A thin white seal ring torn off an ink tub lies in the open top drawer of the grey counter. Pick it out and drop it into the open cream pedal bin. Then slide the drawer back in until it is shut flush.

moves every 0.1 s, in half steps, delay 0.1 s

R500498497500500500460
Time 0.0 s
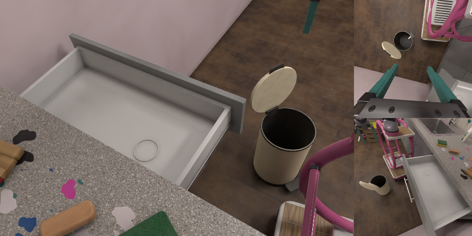C552 R579631429500600500463500407080e608501364

R489500491500498500460
R473504480500494500460
R450510466500488500500
R428516455500480500464
R412518443500474500500
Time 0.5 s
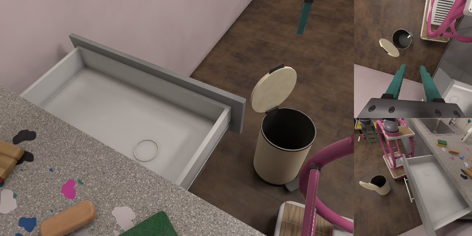C552 R571633425500600500469500405032e606501364

R405520438502470501500
R403520439502468501500
R403520439500466500500
R403520439499464502500
R404522440499462502500
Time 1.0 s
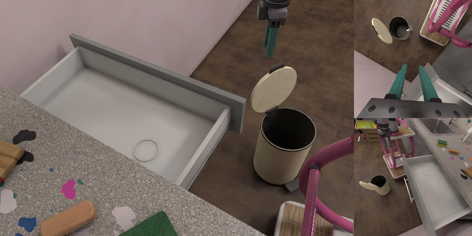C552 R546638409501600500497500400032e597503366

R404520440500460500500
R404520440500460500500
R406520441500460503500
R406520441500460503500
R407520440500460500500
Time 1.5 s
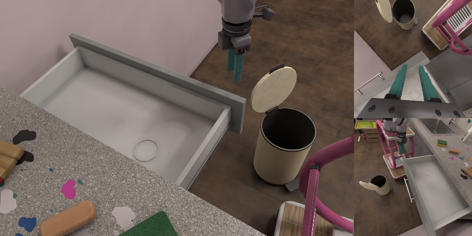C552 R521644395500600500532500405032e582508369

R407522440500462500500
R406524441499462502500
R406526441500462503500
R406530441502462501500
R407532440500464500500
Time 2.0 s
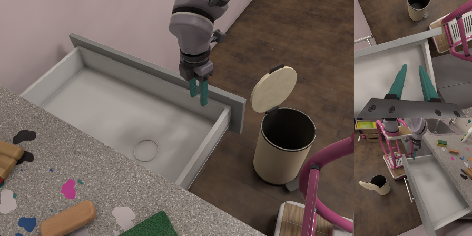C552 R496651379500600500563500422032e565517370

R409538444499468502500
R410542445500470503500
R415552446502474501500
R419560447500478500500
R434568457499486502500
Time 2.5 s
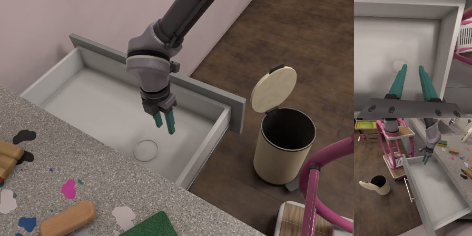C552 R470665364501600500583499444032e541536368

R451570469
R472558484
R486544491
R498524496
R500510497
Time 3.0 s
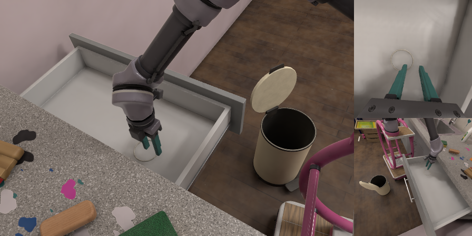C552 R463679360500600500584500446032e532547367

hold
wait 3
R503496500
R504494498
hold
hold
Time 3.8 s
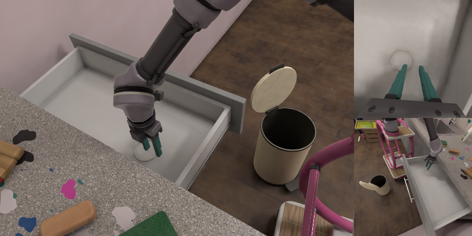C552 R463679359500600500584500446032e532547367

hold
R504510501
R506524502
R505532504
R503530503
R503524500
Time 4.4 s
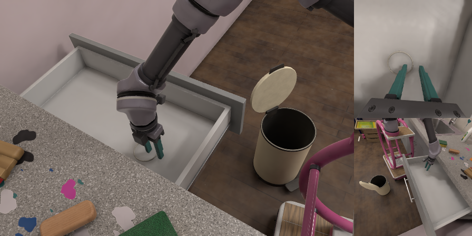C552 R464685360500600500584500446032e530551367

R501518498
R501510498
hold
R503502500500500500468
hold
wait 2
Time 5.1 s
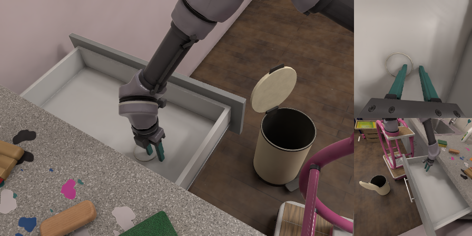C552 R464688360500600500584500446030e529552367

hold
hold
R503492500
R503474500
R512450505
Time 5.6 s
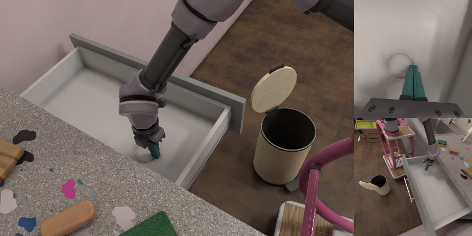C552 R464687360500600500584500446000e530551367

R527426515
R539418525
R544426529
R539444522
R528460516
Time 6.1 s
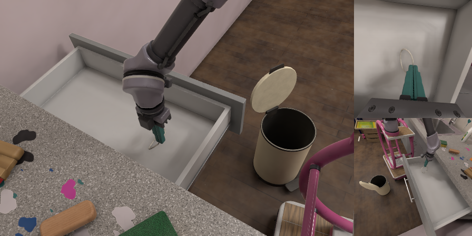C552 R471670366500600500584500446000e542536370

R518476510
hold
R504496498
hold
hold
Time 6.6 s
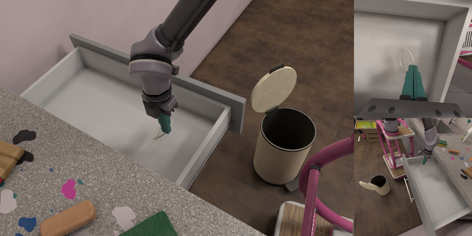C552 R474666368500600500584500446000e544534370

hold
hold
R500498497
hold
hold
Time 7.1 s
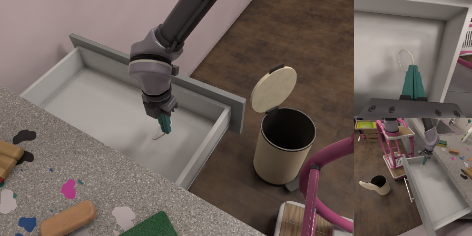C552 R474666367500600500584500446000e544534370

hold
hold
hold
hold
hold
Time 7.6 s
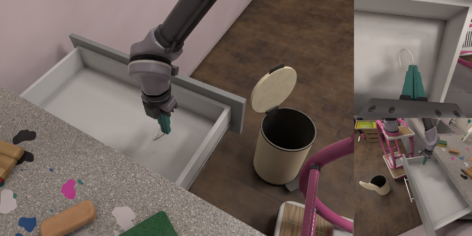C552 R474666367500600500584500446000e544534370

R510480503
R519460511
R533432520
R542416525
R549406529
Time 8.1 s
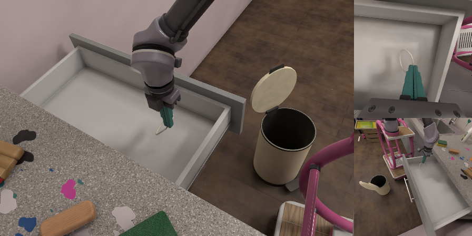C552 R478659370500600500584500446000e549529371

R552406534
R560408538
R567414541
R575426548
R581442553
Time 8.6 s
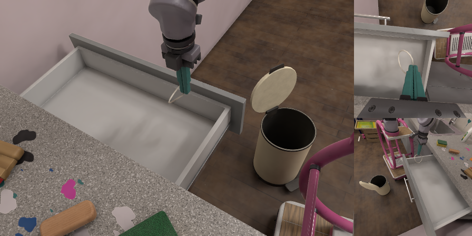C552 R492635379500600500584500446000e570514370

R588468557
R591492559
R593516560501500498500
R591532559
R587546555
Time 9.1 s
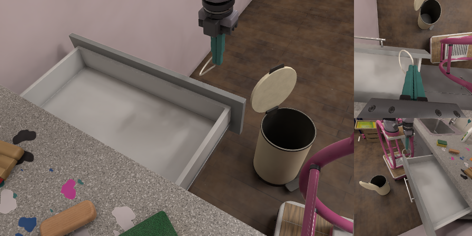C552 R515629394500600500584500446000e587506368

R584554553
R581562550
R576566549
R573572546
R570574544
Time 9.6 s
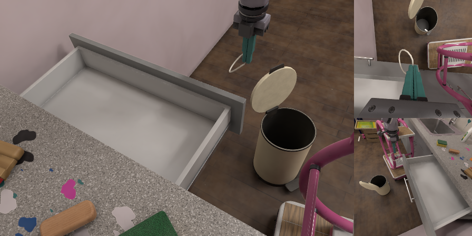C552 R536644408500600500584500446000e591508376

R569578543
R566580543
R564582541
R561582539
R563584537
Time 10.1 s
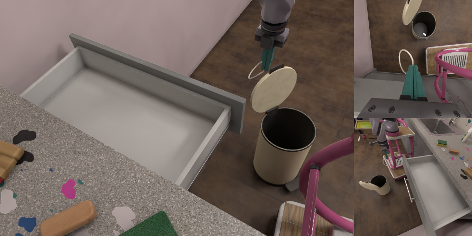C552 R553666420500600500584500446000e590516393

R563584540
R561584539
R563584540
R561582539
R563582540
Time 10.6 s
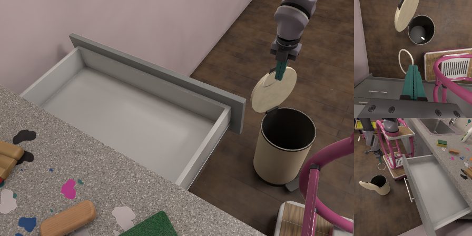C552 R570688431500600500584500446000e589531412

R561584539
R561586539
R558588536
R557590535
R551592533
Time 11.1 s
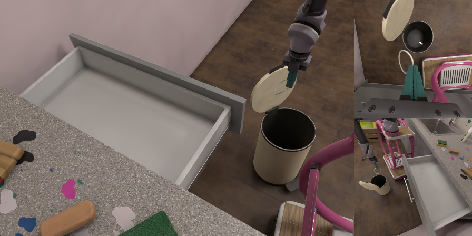C552 R587714443500600500584500446000e594556432

R548596530
R543598526
R540600524
R537602521
R533602520
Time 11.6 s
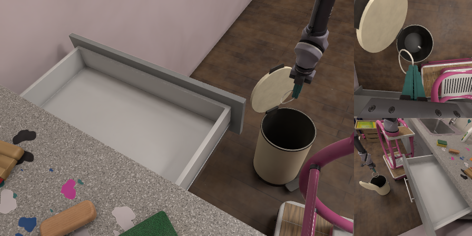C552 R597738450500600499584500446000e598577441

R527606518
R522608514
R516608509
R512608508
R509610505
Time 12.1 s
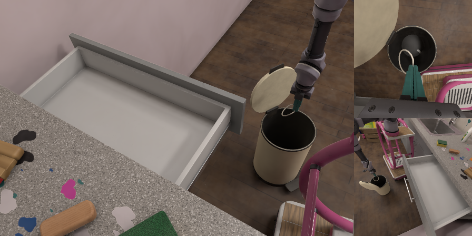C552 R604766454500600499584500446000e604606446

R506608502
R504596501
R500582500
R500560500
R501538498
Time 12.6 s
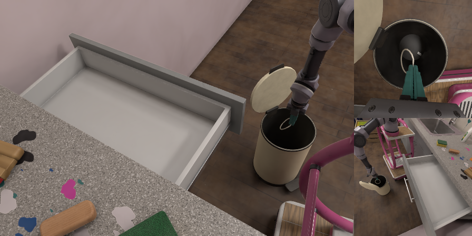C552 R605793455500600499584500446000e608633443

R500516500
R500504500
hold
hold
hold
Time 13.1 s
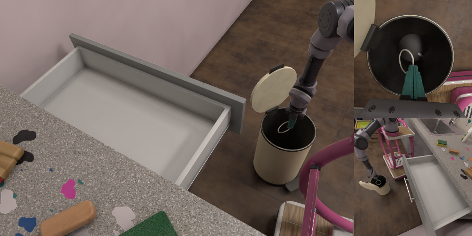C552 R605799455500600500584500446000e609639442

hold
R500496497500500500540
R500496497500500500540
R500498500500500500540
R500498500500500500540
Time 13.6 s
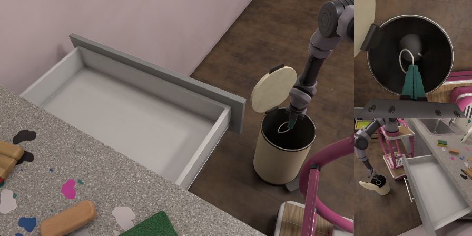C552 R605799455500600500584500446008e609639442

R501498498500500500540
R501496498502500501532
hold
R498498499500500500500
R498498499
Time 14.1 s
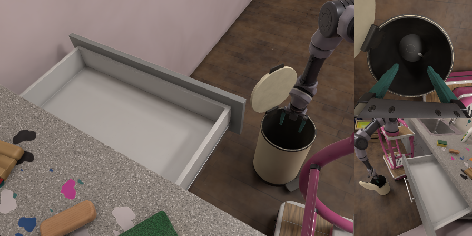C552 R605799455500600500584500446080e609639442

hold
hold
R501476498
R501452498
R500420500
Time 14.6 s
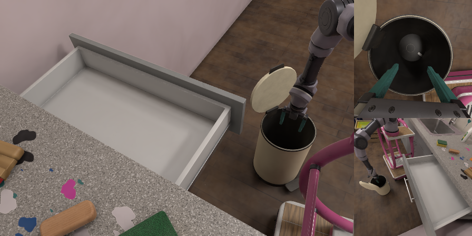C552 R605794455500600500584500446080e608634443

R498400499
R490386499
R484382500
R475382502
R466384503
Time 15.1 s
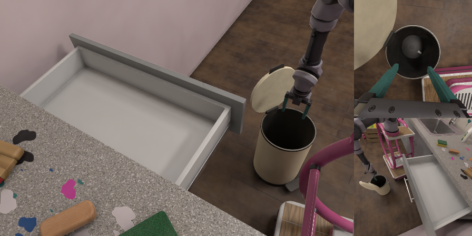C552 R602766456500600501584500446080e602606446

R455392501
R445396503
R434402504
R425408508
R417416508e467430474
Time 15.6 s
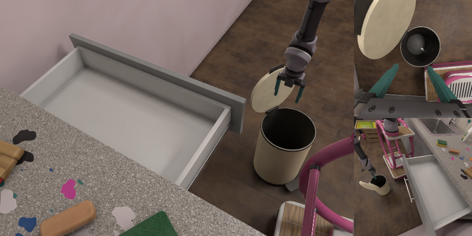C552 R589742457500600500584500446080e597585443

R411424506
R403430507
R400436510
R396442509499500502500
R394448507495500503500
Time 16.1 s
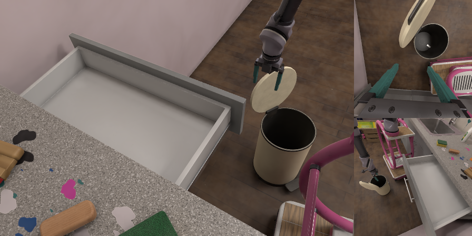C552 R562723459500600500584500446080e585568435

R393448509493500505500
R394448507493500505500
R394446505493500505500
R393446506492500506500
R394446507492500506500
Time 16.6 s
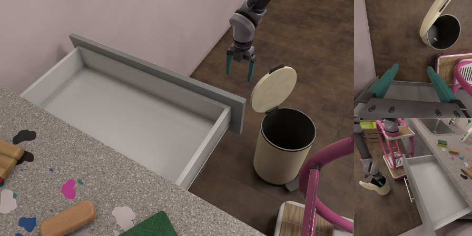C552 R536711461496600494584500446080e582566432

R394448507492500506500
R393448506492500506500
R393448506492500506500
R394446507492500506500
R394446505492500506500
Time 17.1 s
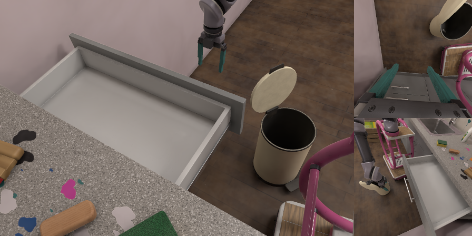C552 R508698464491599487584500446080e574570430

R394446502492500506500
R391450492492500506500
R394458476493500505500
R400464457495500503500
R414474443497500503500
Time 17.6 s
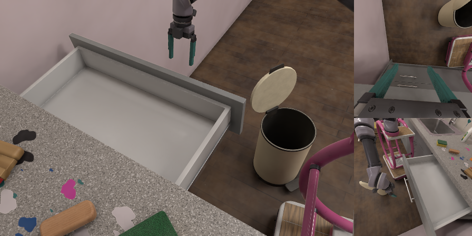C552 R480686462487597479584500446080e561579426

R433484440
R456490450
R474494462
R490496481
hold
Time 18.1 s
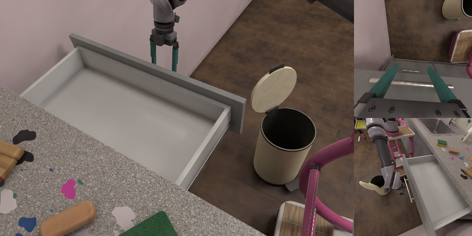C552 R467684450486597479584500446080e552580419

hold
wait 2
R501496498
R503496500
hold
hold
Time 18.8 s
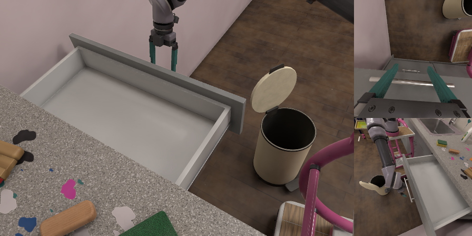C552 R467683450486597479584500446080e551579419

hold
R491496482
R483496467
R477496457499500502500
R473498454
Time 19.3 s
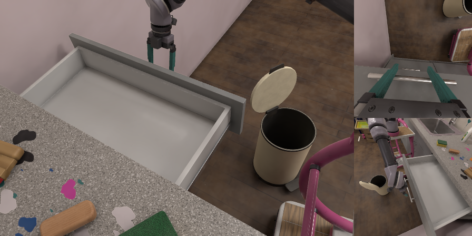C552 R464683446486597479584500446080e550579418

R462498439495500503500
R447498414489500507500
R441498403485500508500
R439498401484500510500
R439498401482500511500
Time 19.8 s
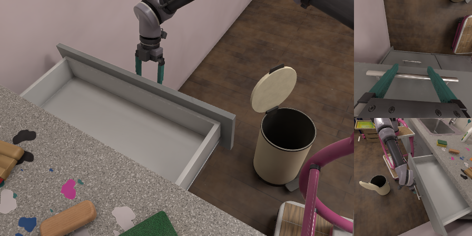C552 R453684428481594471584500446080e546579414

R441498403481500513500
R441498403480500514500
R441498403480500514500
R442498404481500513500
R441496403481500513500
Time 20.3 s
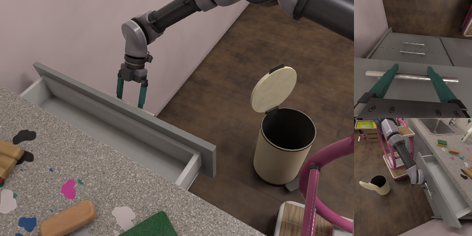C552 R437684403471585455584500446080e541586411

R439496401481500513500
R441496403482500511500
R444496405485500511500
R446496409488500508500
R451498419492500506500
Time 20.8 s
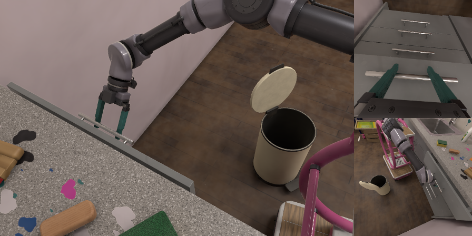C552 R420684377463573442584500446080e532597402

R457498427
R465498442499500502500
R473496454
R480496468
R485496474
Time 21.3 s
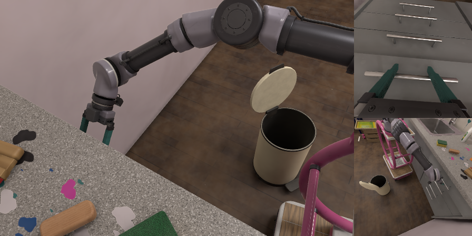C552 R411684363462571441584500446080e525602393

R488496477
R490496481
R495498488
hold
hold
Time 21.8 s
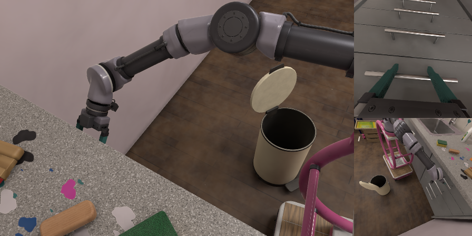C552 R409684359462571441584500446080e523603390

R509496511
R519496527
R532490548
R540482558
R544468566
R544458563
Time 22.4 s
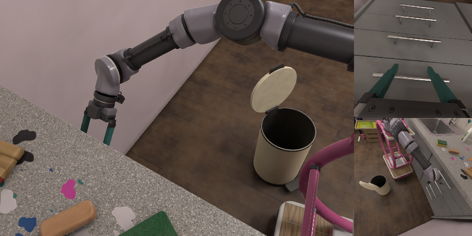C552 R415682368462571441584500446080e528599397

R537454555
R529456543
R521468528
R514478517
R509488508
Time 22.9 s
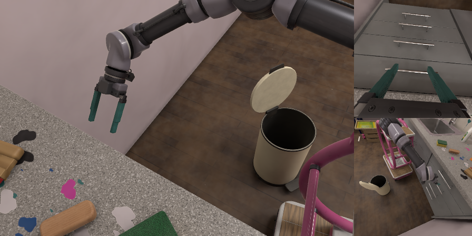C552 R423673381462571441584500446080e536589407

hold
hold
hold
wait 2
R498498496
hold
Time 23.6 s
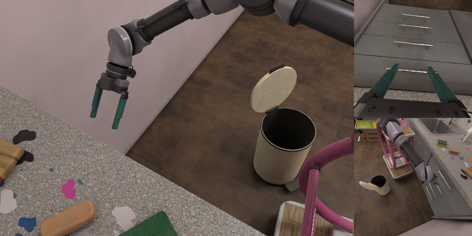C552 R424671382462571441584500446080e537588407

R500498494
hold
hold
hold
hold
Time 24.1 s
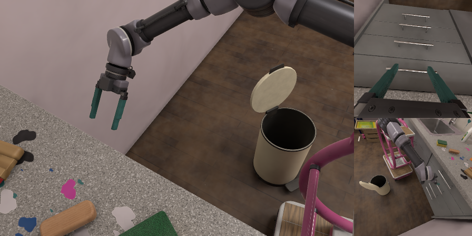C552 R424672382462571441584500446080e537589407

hold
hold
hold
hold
hold
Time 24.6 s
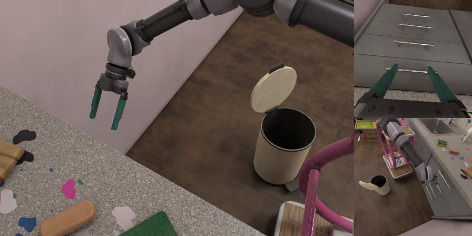C552 R424672382462571441584500446080e537589407

done
